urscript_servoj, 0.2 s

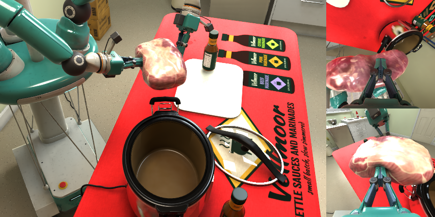R joints -31 50 96 87 42 48, 458 259 315, -2 94 -34, 100 1 -2, 0. L joints 35 18 87 24 66 33, 491 397 321, 35 -51 -79, 90 -6 44, 0. Torso joints 561. Camera 1233 -159 970, -59 40 -70, 53 85 3
servoj([-0.5425, 0.8710, 1.6811, 1.5116, 0.7302, 0.8308]) # right
rq_move(255) # right
servoj([0.6080, 0.3179, 1.5263, 0.4208, 1.1503, 0.5674]) # left
rq_move(255) # left
set_torso([0.561])

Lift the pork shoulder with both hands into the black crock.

servoj([-0.5199, 0.8690, 1.6144, 1.4869, 0.6755, 0.8983]) # right
rq_move(254) # right
servoj([0.5150, 0.3573, 1.5015, 0.4465, 1.0929, 0.6137]) # left
set_torso([0.562])
